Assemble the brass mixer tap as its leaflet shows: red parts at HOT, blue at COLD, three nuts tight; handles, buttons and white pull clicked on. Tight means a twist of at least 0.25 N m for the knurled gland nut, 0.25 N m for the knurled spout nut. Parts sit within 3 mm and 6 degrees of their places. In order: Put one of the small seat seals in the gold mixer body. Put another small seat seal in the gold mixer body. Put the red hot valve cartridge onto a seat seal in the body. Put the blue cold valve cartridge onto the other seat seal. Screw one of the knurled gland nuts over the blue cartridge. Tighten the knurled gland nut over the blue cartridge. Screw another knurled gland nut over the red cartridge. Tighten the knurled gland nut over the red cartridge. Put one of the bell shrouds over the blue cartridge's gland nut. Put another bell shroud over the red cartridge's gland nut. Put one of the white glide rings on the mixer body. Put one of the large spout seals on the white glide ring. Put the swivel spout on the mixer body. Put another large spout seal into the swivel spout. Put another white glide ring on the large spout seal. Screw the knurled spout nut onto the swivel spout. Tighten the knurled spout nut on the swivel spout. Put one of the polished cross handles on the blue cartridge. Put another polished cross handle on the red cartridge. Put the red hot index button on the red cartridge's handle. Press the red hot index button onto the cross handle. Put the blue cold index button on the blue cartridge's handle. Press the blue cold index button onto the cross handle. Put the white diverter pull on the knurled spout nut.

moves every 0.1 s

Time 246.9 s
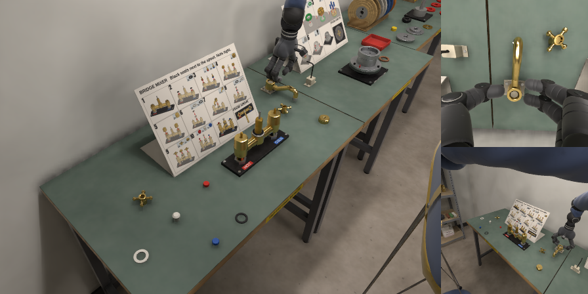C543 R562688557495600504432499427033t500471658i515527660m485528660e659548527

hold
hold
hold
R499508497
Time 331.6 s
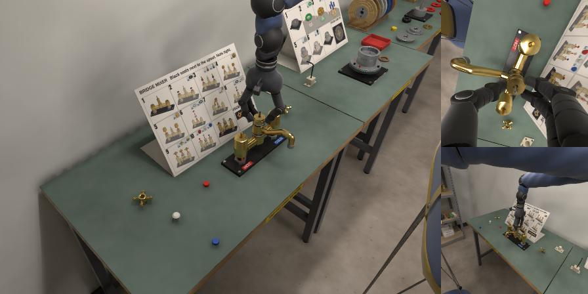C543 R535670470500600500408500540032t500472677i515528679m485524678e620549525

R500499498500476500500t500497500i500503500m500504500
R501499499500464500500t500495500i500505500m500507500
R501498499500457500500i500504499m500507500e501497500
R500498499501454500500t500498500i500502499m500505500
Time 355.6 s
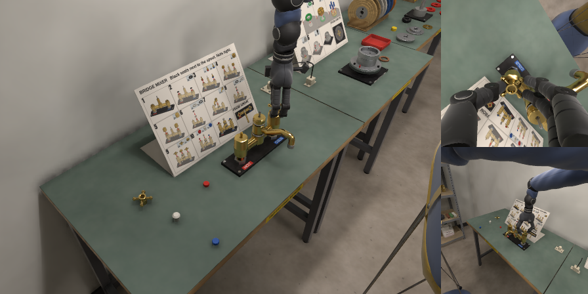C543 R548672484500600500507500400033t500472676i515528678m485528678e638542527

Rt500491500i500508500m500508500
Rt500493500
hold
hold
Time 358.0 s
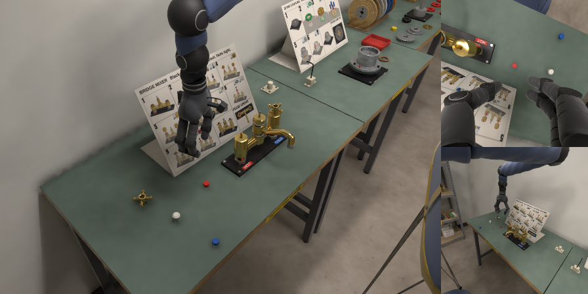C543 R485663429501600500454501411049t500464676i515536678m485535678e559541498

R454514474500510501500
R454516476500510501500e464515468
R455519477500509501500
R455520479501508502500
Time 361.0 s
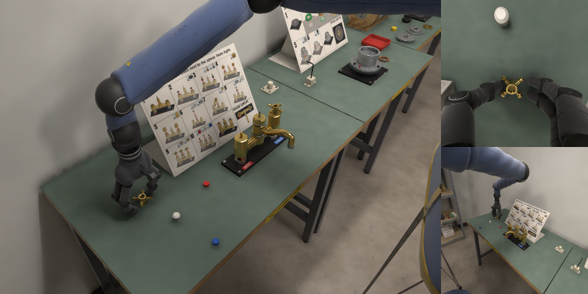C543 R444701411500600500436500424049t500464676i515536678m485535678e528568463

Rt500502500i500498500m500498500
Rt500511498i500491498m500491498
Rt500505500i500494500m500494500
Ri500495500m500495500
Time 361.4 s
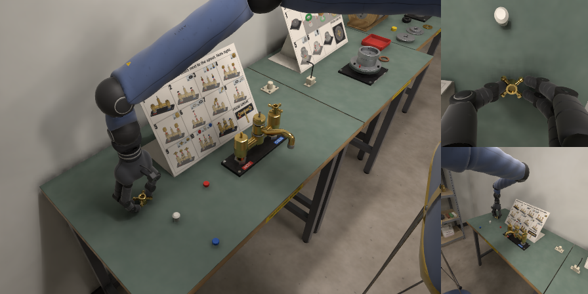C543 R444701411500600500436500424032t500472676i515527678m485527678e528568463

Rt500499501i500496501m500496501
Rt500507497i500495498m500495498
Rt500517494i500488496m500489496
R501496499t500521492i500486495m500486495
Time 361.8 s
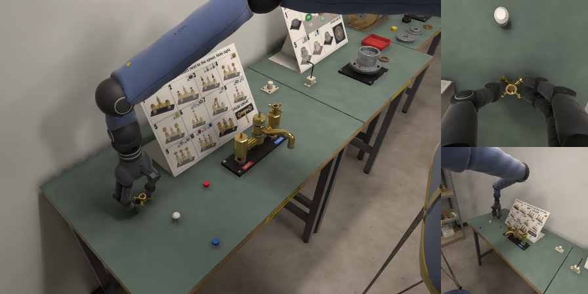C543 R444701411500600500436500424029t500474676i515526678m485525678e528568463

R501488498t500518494i500487496m500488496
R505479501500499500500t500513496i500490497m500490497
R512472505500497500500t500511497i500491498m500491498e505481513
R521468511500495500500t500512496
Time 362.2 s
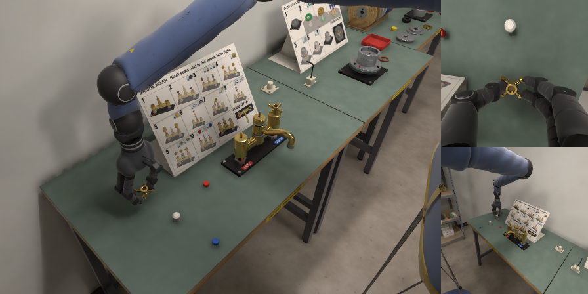C543 R448692413500600500438500422029t500474676i515526678m485525678e530563467

R530467515500492500500t500514495i500490497m500490497
R537470519500490499500t500515495i500488496m500489496
R539473520500488499500
R540475519500487499500i500489497m500489497e528479531
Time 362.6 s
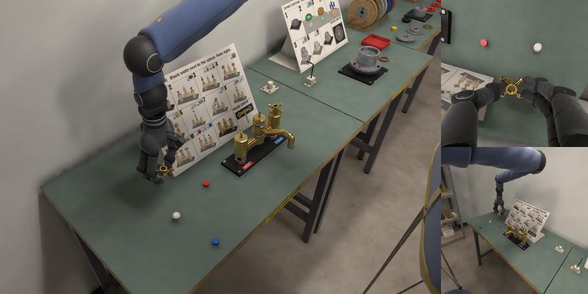C543 R461681421499600500449500414028t500474676i515526678m485525678e541553482

R541476520500486499500t500514495e529479530
R541477520500486499500e530479529
R541478521500485499500
R542480521500485499500
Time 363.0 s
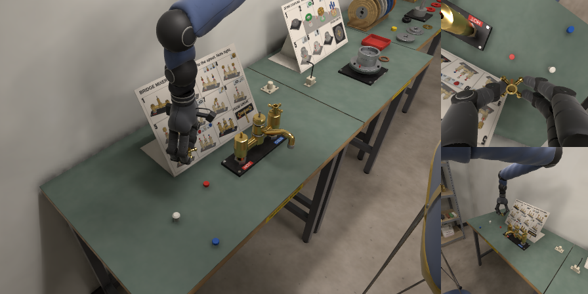C543 R479671431499600500469500405029t500474676i515526678m485525678e555542496

R543482521500486499500
R543481522500487499500
R543483522500487498500e538485523
R544485522500488499500e541486522
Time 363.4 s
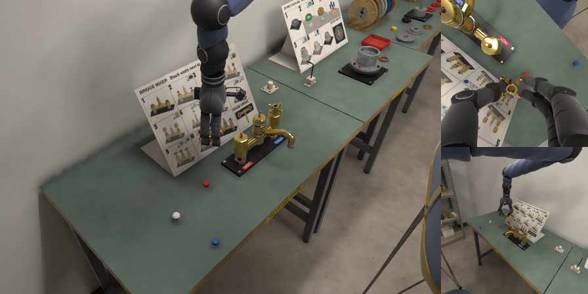C543 R500663442499600500491500400029t500474676i515526678m485525678e573536508

R544487522500489499500t500513496i500490497m500490497e544491522
R541491521500491499500e542495520
R536498518500494499500e535499515
R526505513
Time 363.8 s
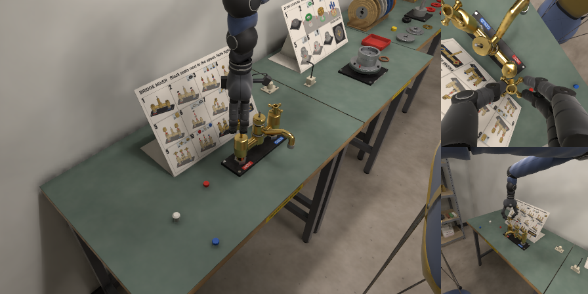C543 R517661451499600500503500400029t500474676i515526678m485525678e591533516

R515512507
R506511502
hold
Rt500512496
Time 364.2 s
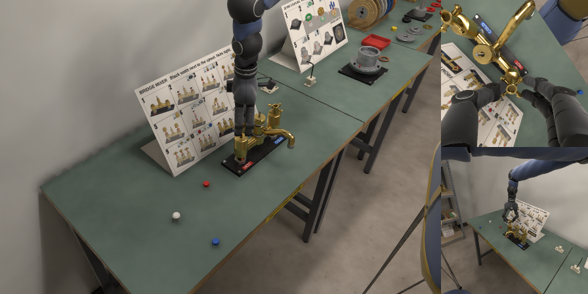C543 R519665453500600500503500400029t500474676i515526678m485525678e594536518

hold
hold
hold
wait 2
R500498498
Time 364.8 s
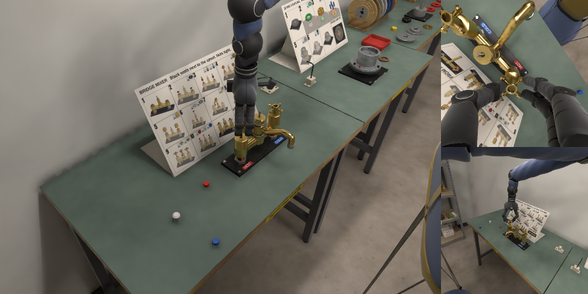C543 R520665453500600500503500400029t500474676i515526678m485525678e594535518

hold
hold
hold
R501500498500499500500
R501501499500498500500
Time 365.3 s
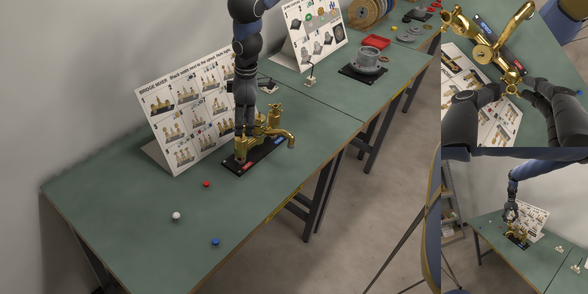C543 R520666453500600500504500400029t500474676i515526678m485525678e594536518

R501502499
R500504499
R500505498
R501505498
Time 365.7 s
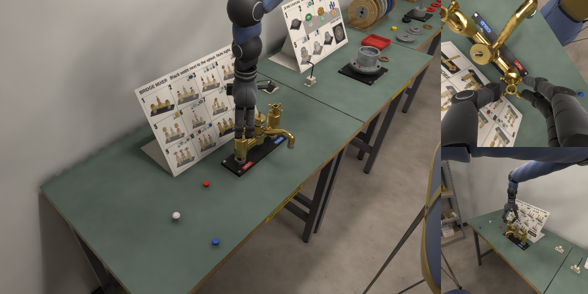C543 R519668453500600500505500400029t500474676i515526678m485525678e594537518

R501506499
R501508499
R501508498
R501506498
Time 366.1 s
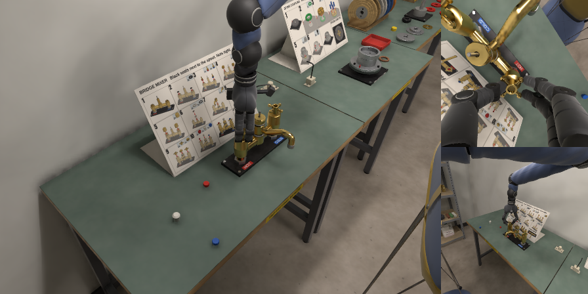C543 R519672453500600500505500400029t500474676i515525678m485525678e593539518

R501503498
R501503498
Rt500514495
hold
Ri500490497m500490497
Rt500515495i500489497
Rm500489497
R501500498
R501498498
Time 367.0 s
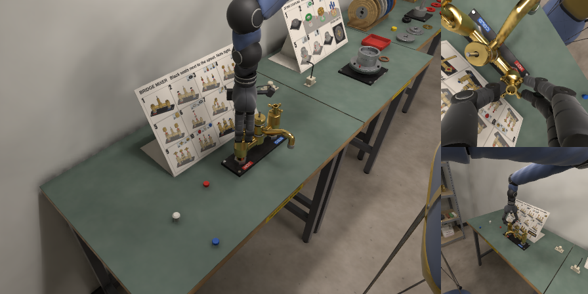C543 R519672453500600500505500400028t500474676i515525677m485525677e593540518

R501497498
R501496498
hold
hold
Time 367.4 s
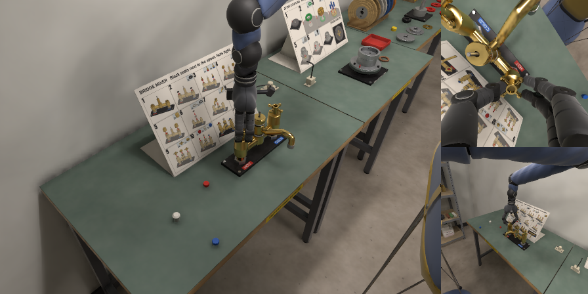C543 R519672453500600500505500400029t500474676i515526678m485525678e593540518

Rt500511497i500491498m500492498
Rt500504499i500497499m500497499
Rt500499500i500501500m500501500
Rt500498500i500502500m500502500
Rt500497500i500503500m500503500
Rt500497500i500504500m500504500
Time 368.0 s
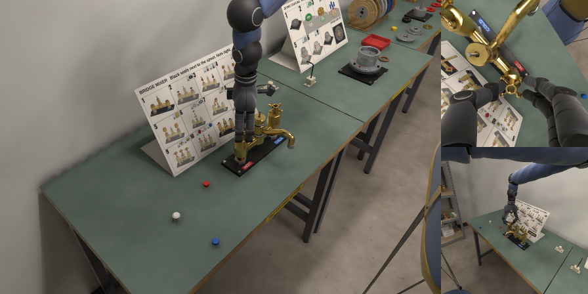C543 R520671453500600500505500400034t500471676i515527678m485527678e593540518

hold
Rt500498499
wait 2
R500497499t500499501m500501500
R500490498t500499501i500501500e501493500
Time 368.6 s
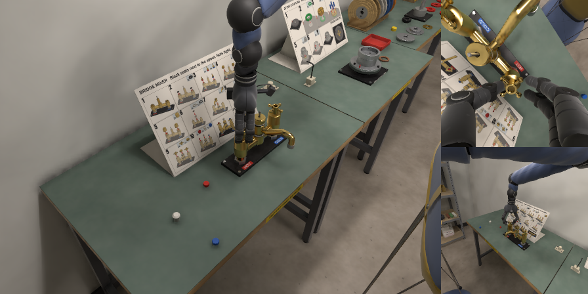C543 R520671453500600500505500400040t500468676i515531678m485530678e593539518

R500482498
R498478496
R495478494
R488482489
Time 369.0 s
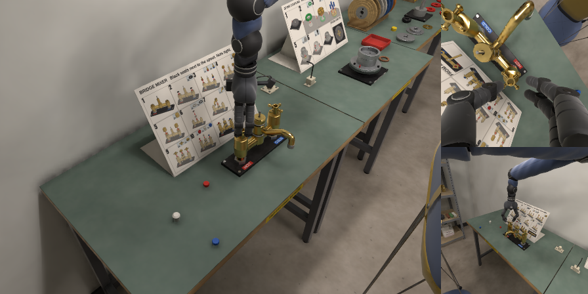C543 R518663452500600500505500400041t500467677i515531678m485531678e593534517

R483488484
R484496485
R488501489
R495502494
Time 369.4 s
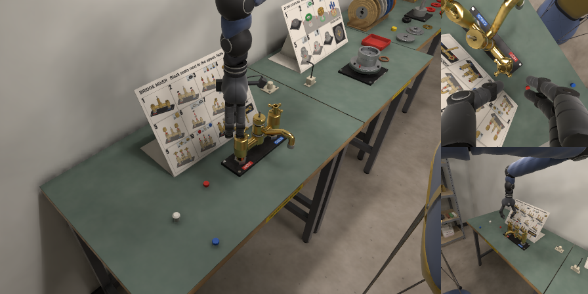C543 R512661446500600500504500400041t500467677i515532678m485531678e586534514

R500500497e499499499
hold
hold
hold
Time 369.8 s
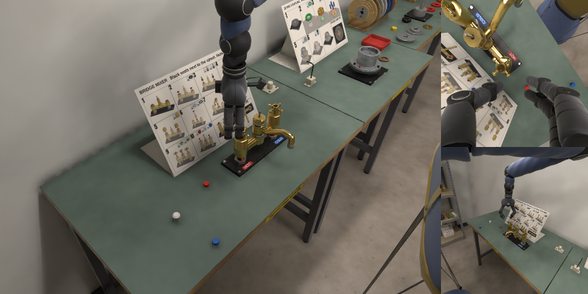C543 R512661446500600500504500400041t500467677i515532678m485531678e585533514

hold
Rt500497501i500503501m500503501
Rt500483505i500517504m500517504
Rt500466505i500538504m500538504
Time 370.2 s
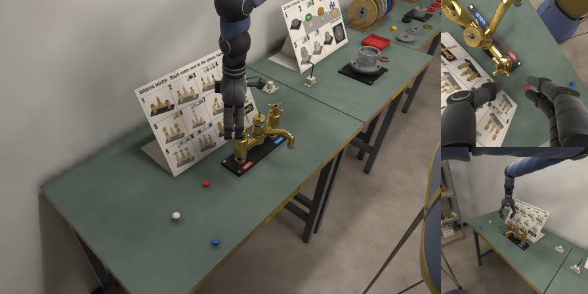C543 R512661446500600500505500400050t500463678i515536680m485535680e585533514

Rt500453501i500545501m500546501
Rt500457496i500542496m500542496
Rt500474495m500526495
Rt500488496i500513496
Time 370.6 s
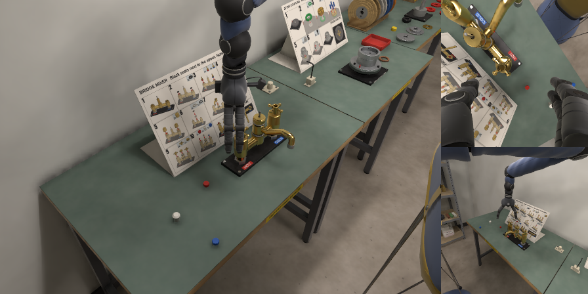C543 R512661446500600500505500400151t500412678i515586680m485586680e585533514

Rt500495498
Rt500497499
R500500498t500507500i500492500m500492500
R498502496t500512500i500488500m500488500
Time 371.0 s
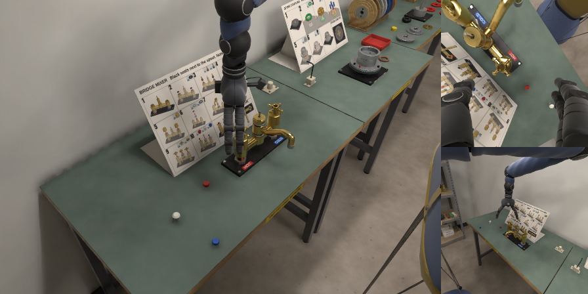C543 R512661446500600500505500400152t500409677i515588678m485588678e585533514

R496505495t500511500i500488500m500489500
R494508494t500509499i500489499m500490499
R493510492t500507500i500489500m500489500
R492511490t500506500i500488500m500489500
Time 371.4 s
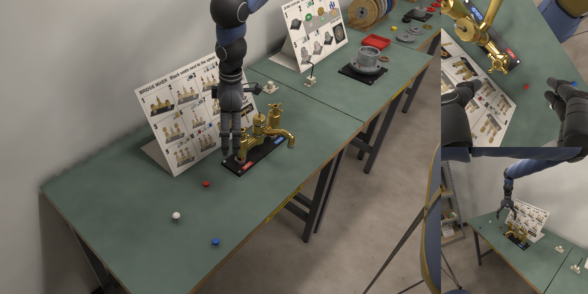C543 R509664444500600500504500400129t500422677i515574678m485574678e581536512

R490511489t500506500i500488500m500488500
R488512489t500507500i500488500m500489500
R488513488t500508500i500488500m500489500
R488513488501501500500t500508500i500488500m500488500
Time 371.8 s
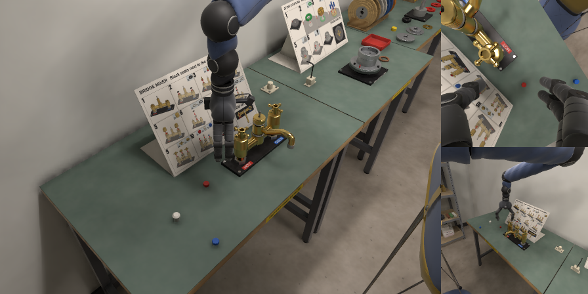C543 R505670440500600500505500400107t500430677i515559678m485560678e574540508

R487512488t500509500i500488499m500488500
R488512488t500509500i500488494m500488496e485510491
R488513488t500510500i500488488m500488490e486510492
R489514489t500510500i500487484m500488484
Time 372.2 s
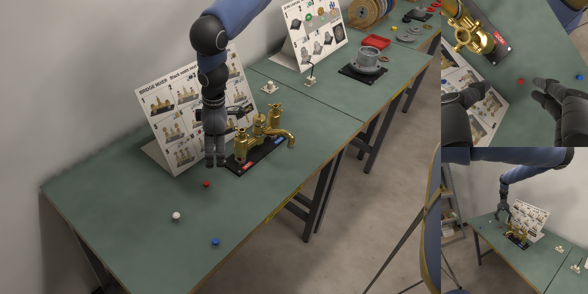C543 R498677435501600500504500400077t500442677i515542672m485543674e566544504

R490515489t500509500i500489488m500489486
R491516490t500511492i500490493m500490491
R491517492t500511488i500498498m500491497
R493518493500501501500t500512484i500495499m500496499e491512493
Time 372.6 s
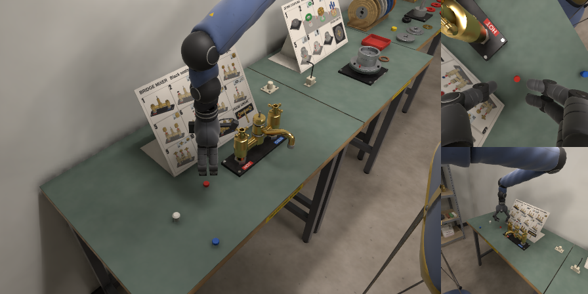C543 R494685431501600500504500400051t500457671i515530660m485530660e561550500

R495518494t500512488i500497500m500497500
R497516495t500510493
R499514497t500508497
R499512498t500496503i500498499m500498499
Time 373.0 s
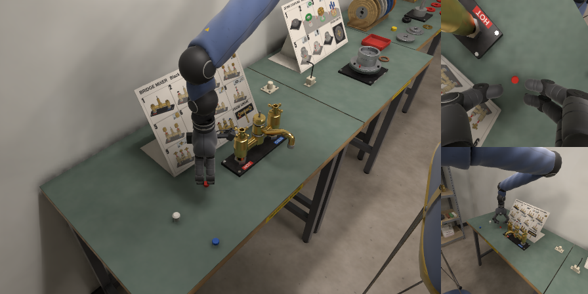C543 R492693429500600500503500400035t500470658i515527660m485527660e558554498

R500509498t500500502i500494498m500493498
R500506498t500502500i500500501m500499500
R500503499t500505498i500501501
R500501499i500503501m500503501
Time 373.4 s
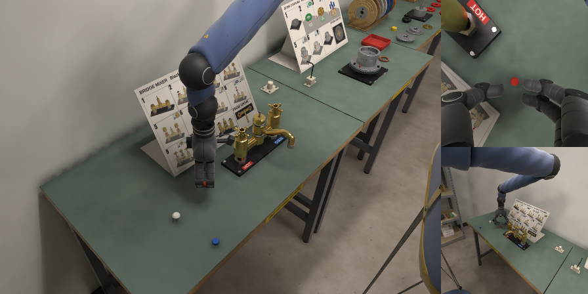C543 R492696429500600500503500400032t500471660i515525660m485525660e558557497

hold
hold
hold
R502510499
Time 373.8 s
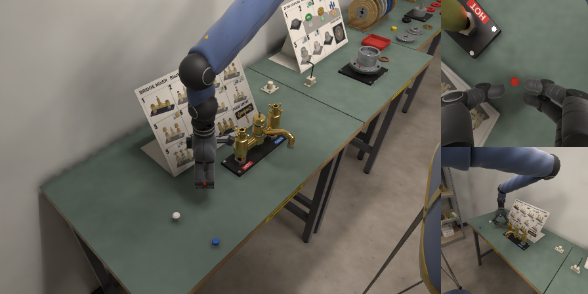C543 R492697429500600500503500400032t500472659i515526660m485526660e558557497

R502520499e498513496
R502524499
R500519499
R501512499
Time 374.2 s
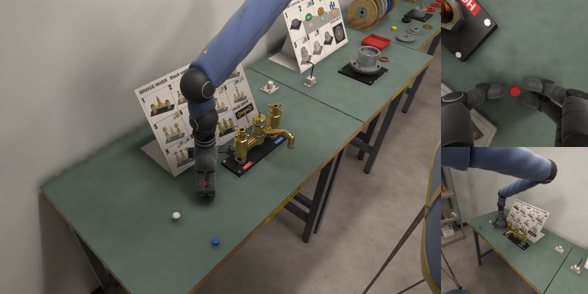C543 R492707429500600500503500400032t500472659i515526660m485526660e557563495

R500501499
hold
R501498498500500500500
Rt500505500i500496500m500496500
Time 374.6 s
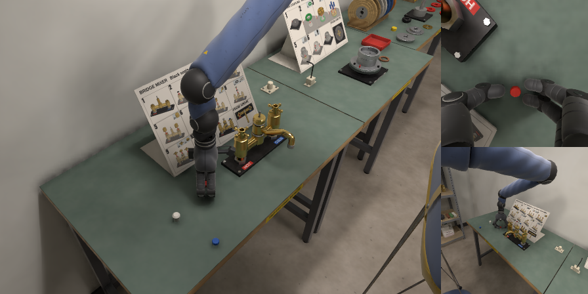C543 R492707429500600500503500400032t500472659i515526660m485526660e557563495

Ri500495500m500495500
R500499499t500505500i500495500m500495500
Rt500503500i500495500m500495500
Rt500503500i500495500m500495500
